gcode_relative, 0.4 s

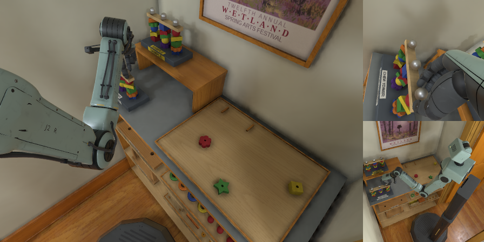R 603 204 178, 2 1 -100, 84 54 2, 28, tips 20 32 149, 31 80 150, 8 79 150, -14 49 79. Base. Camera 55 -283 678, 59 25 -76, 39 -92 0

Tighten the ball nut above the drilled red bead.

G91 G1 X0.5 Y-0.1 Z-0.1 A-0.1 B-0.2 C34.8 S28.6
